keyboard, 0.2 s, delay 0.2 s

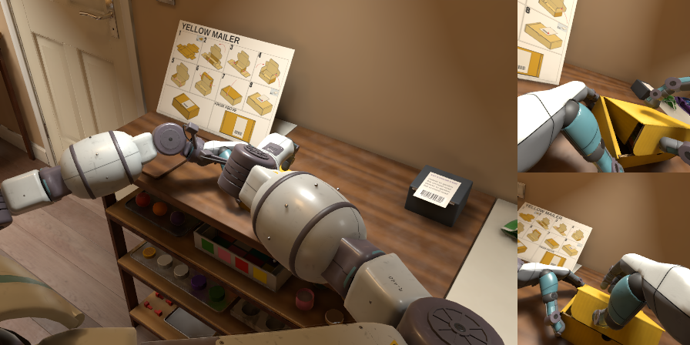R 35 659 895, 3 89 46, 55 -40 73, 49, tips 23 22 153, 30 91 154, 6 92 154. L 7 748 969, 64 54 -55, -63 -5 -78, 119, tips 23 20 148, 29 -136 150, 6 -133 153. Base. Camera 1624, 0 59 81, 100 -1 0

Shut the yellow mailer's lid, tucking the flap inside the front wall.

R> d1 r1 w1 l1 x16 L> x1 index 1 -1 0
